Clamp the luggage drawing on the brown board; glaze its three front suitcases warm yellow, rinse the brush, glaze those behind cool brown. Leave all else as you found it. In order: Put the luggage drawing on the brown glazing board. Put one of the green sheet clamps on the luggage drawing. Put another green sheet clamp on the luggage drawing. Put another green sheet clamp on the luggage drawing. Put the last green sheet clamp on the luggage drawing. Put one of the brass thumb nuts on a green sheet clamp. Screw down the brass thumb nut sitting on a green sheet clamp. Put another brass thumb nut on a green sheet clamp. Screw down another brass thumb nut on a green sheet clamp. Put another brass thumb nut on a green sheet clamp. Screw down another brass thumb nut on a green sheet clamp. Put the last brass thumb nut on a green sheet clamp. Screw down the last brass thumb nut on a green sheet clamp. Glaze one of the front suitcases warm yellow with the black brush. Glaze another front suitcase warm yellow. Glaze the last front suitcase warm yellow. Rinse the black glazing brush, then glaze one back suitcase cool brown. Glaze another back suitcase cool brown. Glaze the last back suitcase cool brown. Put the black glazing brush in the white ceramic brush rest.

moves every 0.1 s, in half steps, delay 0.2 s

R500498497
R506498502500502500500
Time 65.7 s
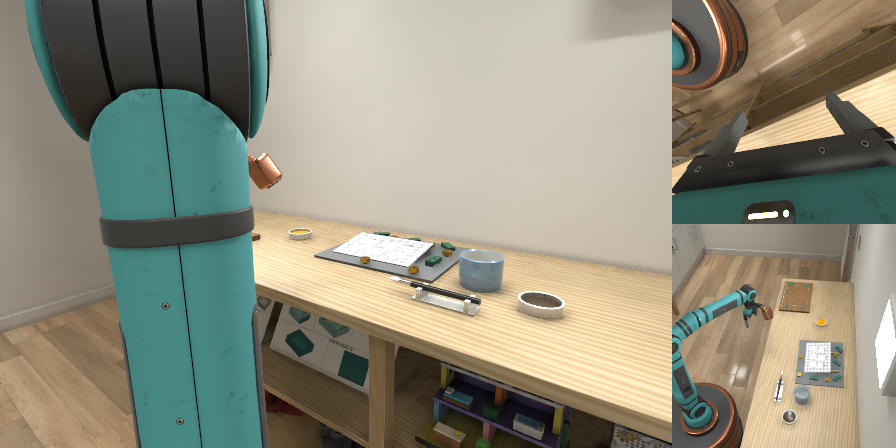C513 R436550441500600500440500580110

R515498510500506500492
R537498524500512500500
R562498541500520500486
R585498560500528500500
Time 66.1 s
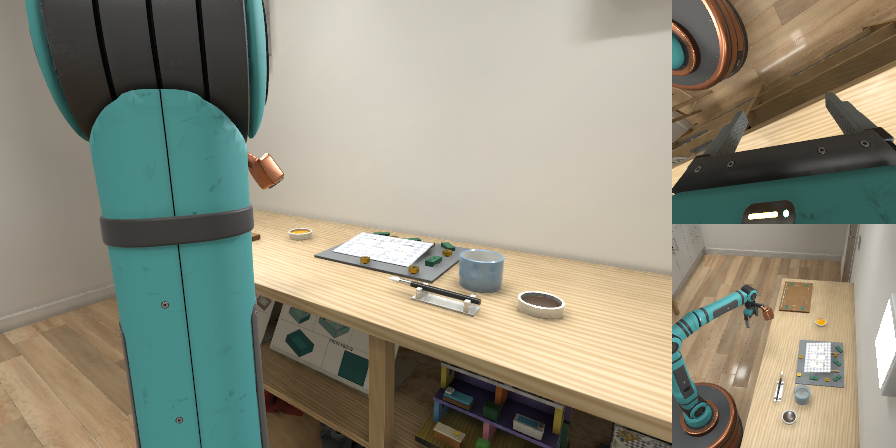C513 R438550443500600500442500582102

R604498572500536500493
R613498579501538498500
R616500582500540497493
R616498582500540497500
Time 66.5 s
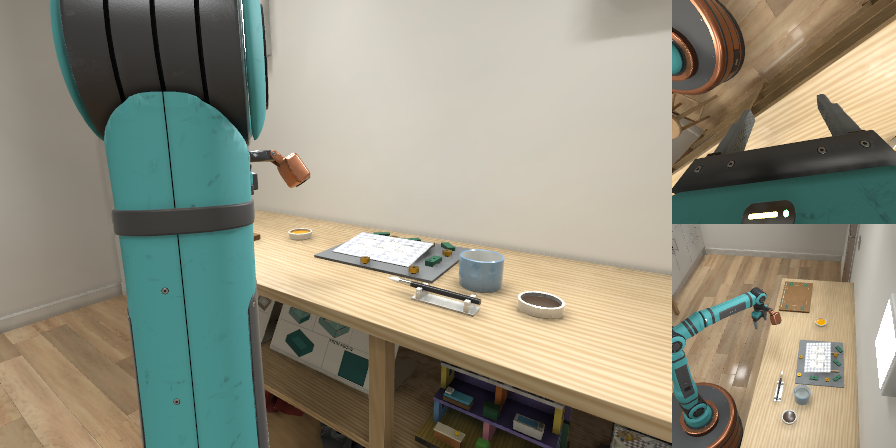C513 R454550454499600500458500591088

R616500582498540499493
R618500583500540500500
R618498583501540498492
R618498583500540497500
